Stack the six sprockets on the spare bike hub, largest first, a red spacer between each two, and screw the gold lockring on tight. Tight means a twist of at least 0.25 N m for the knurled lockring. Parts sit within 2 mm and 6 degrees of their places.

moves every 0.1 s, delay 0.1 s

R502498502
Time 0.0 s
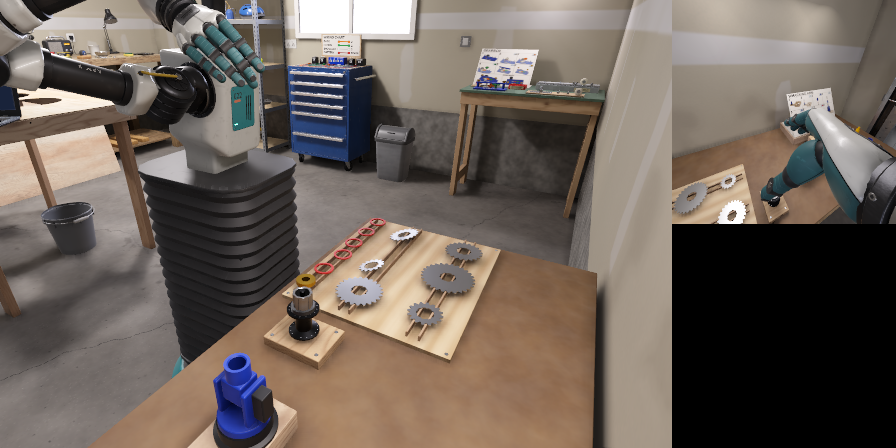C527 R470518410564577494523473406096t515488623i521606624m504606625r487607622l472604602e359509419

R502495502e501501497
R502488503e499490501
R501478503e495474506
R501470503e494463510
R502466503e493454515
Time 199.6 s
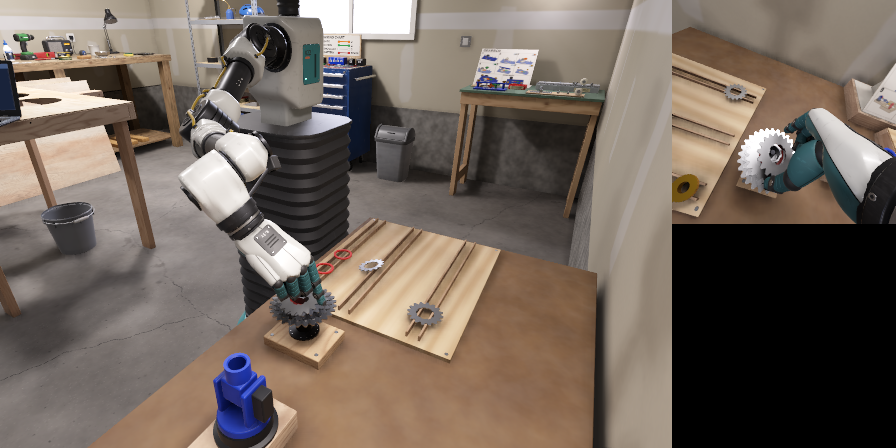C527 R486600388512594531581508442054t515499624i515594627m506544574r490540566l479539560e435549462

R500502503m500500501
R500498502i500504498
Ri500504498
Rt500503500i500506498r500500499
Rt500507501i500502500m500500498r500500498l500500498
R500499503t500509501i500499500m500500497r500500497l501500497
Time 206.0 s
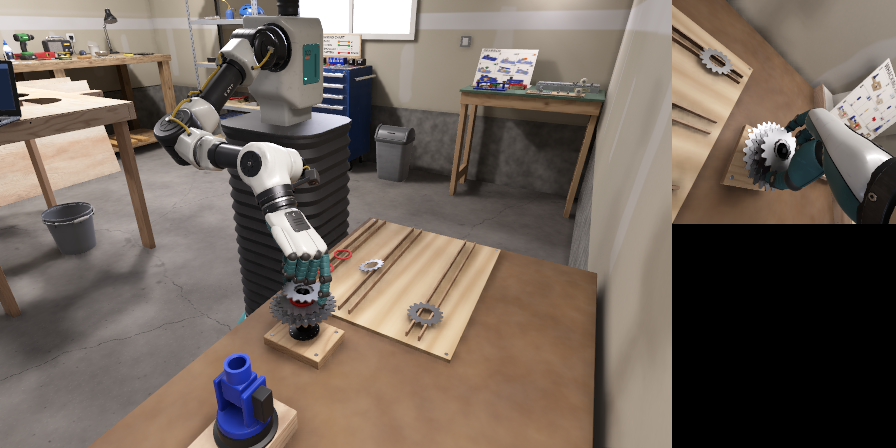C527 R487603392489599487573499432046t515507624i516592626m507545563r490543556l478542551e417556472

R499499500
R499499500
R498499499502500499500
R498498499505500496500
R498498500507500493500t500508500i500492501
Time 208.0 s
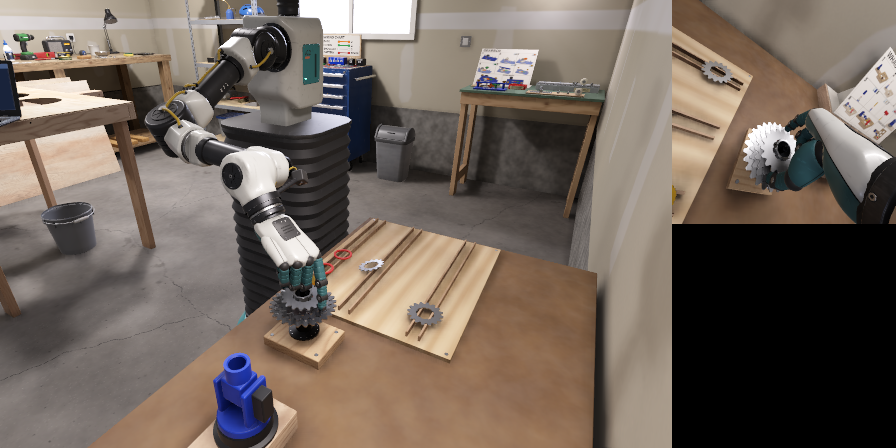C527 R487604392501600495573496432052t515504625i515598626m507544563r490543556l478542551e414551470

Rt501497499i500497500m500500506r500497504l500499504
Rt500502500m500499505r500497504l500500502
Rm500499504r500499504l500500502
Rm500500503r500500504
Rr500500502
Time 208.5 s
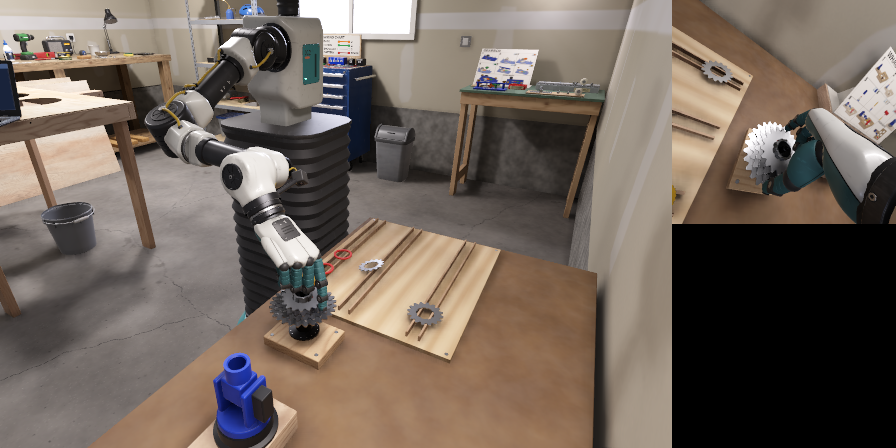C527 R487605392501600495573496432060t515495624i515597626m507543573r490540563l478540556e414551470

Rr500500502l500500502
hold
R500497502
R500496502
R500494501l501499501
R501491501
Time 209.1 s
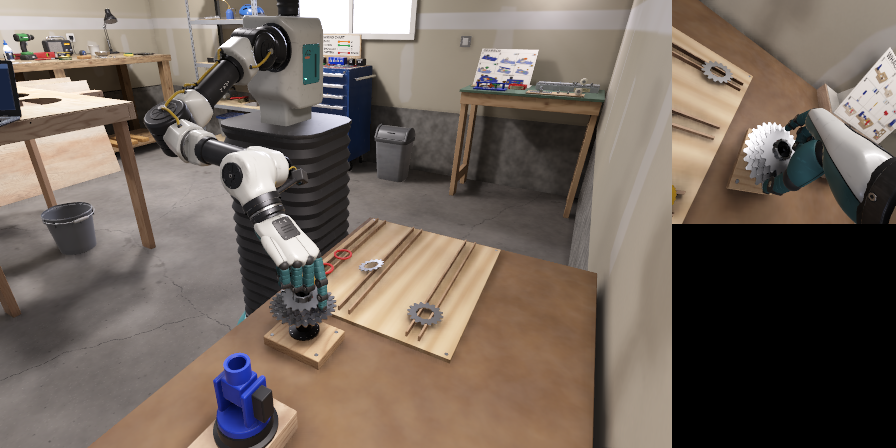C527 R486604392501600495573496432060t515496624i515597625m507544574r490540566l478540559e413551470

R501486502
R500482502
R499481501
R500483501
R500487502
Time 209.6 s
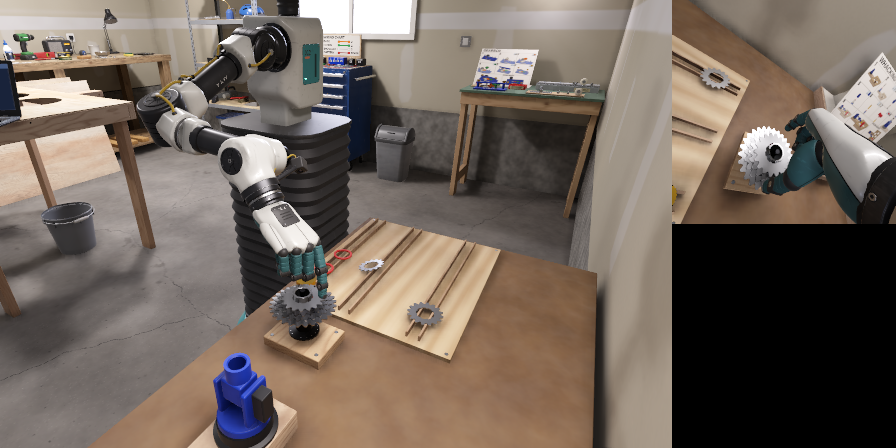C527 R487598392501600495573496432060t515496624i515597625m507544574r490540566l479539560e411545468

R500492502
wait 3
R500498501t500499500i500502500
Rt500497500i500504500
Rt500494499i500506499
Rt500494499i500506499
Rt500495499
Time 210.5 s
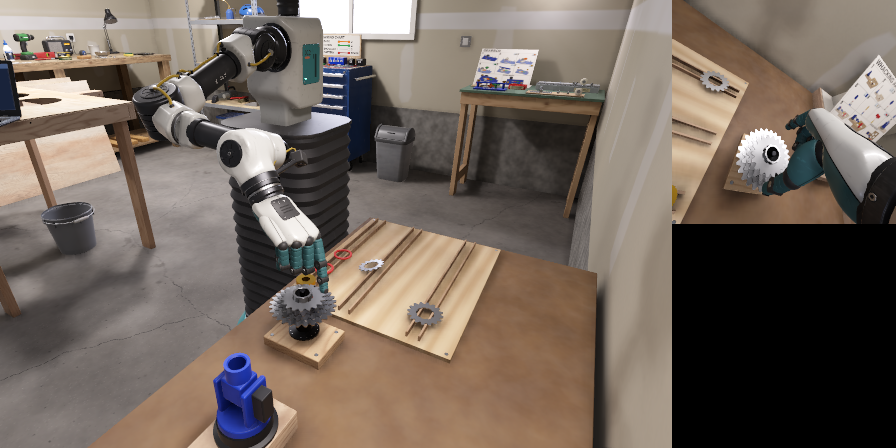C527 R487595392501600495573496432067t515491624i515603625m507544574r490540566l479539560e411541467

hold
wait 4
R503493511502501500500t500508501i500495501
R506489520503503499500t500516501i500488501
R511493531505504499500t500515500i500488501
R511500528504503499500t500512495
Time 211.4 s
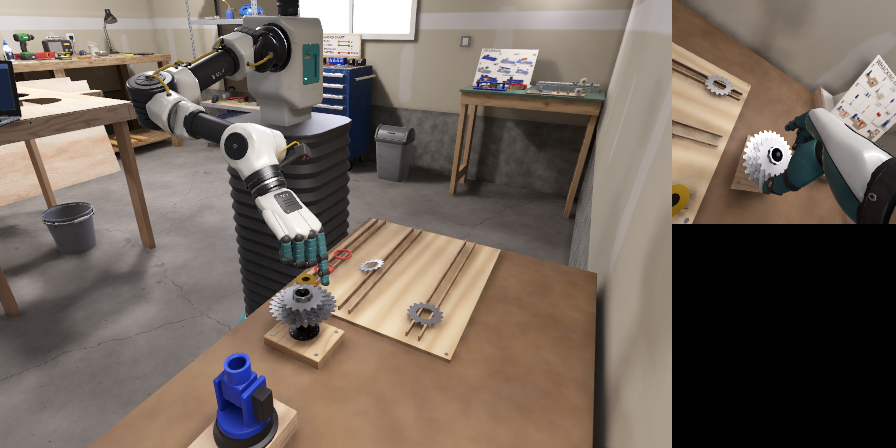C527 R488593396502600498571497430055t515499624i515595627m507544574r490540566l479539560e409535466

R507502517t500511488i500492490
Rt501511484i500490486
Rt500507489i500491486
Rt499502499i500496496m500500499r500500499l500500499
Rt499500498i500499496m499500500r499500500l500500499
